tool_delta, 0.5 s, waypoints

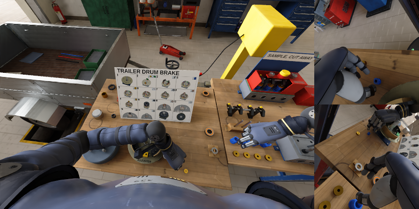R 395 515 140, 0 100 0, -99 0 -11, 36, tips 15 21 124, 24 72 126, 6 72 125, -10 40 66, -21 39 59. L 74 600 86, 14 98 11, -61 0 79, 14, tips 15 -27 124, 15 -67 125, 6 -44 74, -10 -40 66, -22 -39 59. Base. Head 4 56. Camera 1501, 0 83 56, 100 0 0

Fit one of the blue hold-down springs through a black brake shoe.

R500500500500500500501t499500500i500500500m500500500r500500499l499500500 L504501527500500500492t500495500i500505500m500500500l500500499 B500500500
